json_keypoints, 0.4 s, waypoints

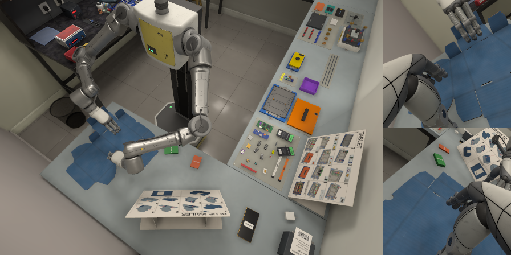R 564 -66 104, -1 0 -100, 3 100 0, 104, tips 9 -10 133, 25 111 135, 6 113 135, -11 113 131. L 684 149 93, 1 -19 -98, -14 97 -19, 104, tips 9 10 133, 25 -112 135, 7 -113 135, -11 -113 131. Base. Camera 753 657 1092, -40 -28 -87, -57 82 0
{"right": {"points": [565.7, -65.9, 224.2, 562.3, -127.8, 104.3, 566.4, -4.1, 104.2], "thumb": [8.8, -9.8, 133.1], "index": [24.7, 111.4, 135.2], "middle": [6.3, 112.9, 135.4], "ring": [-11.4, 113.2, 131.2]}, "left": {"points": [682.3, 171.6, 211.0, 675.2, 208.7, 81.4, 692.2, 88.5, 105.1], "thumb": [8.8, 9.9, 133.1], "index": [24.9, -112.5, 134.8], "middle": [6.7, -113.0, 135.0], "ring": [-11.4, -113.3, 131.3]}, "base": [0.0, 0.0, 0.000]}

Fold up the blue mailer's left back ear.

{"right": {"points": [564.4, -55.2, 220.0, 561.7, -114.9, 98.9, 566.1, 8.7, 101.1], "thumb": [8.9, -10.0, 133.5], "index": [24.7, 112.8, 135.5], "middle": [6.4, 113.0, 135.4], "ring": [-11.4, 113.6, 131.4]}, "left": {"points": [681.4, 171.4, 211.1, 674.7, 208.6, 81.5, 691.9, 88.4, 105.1], "thumb": [9.3, 9.5, 133.0], "middle": [6.2, -113.2, 135.4]}}
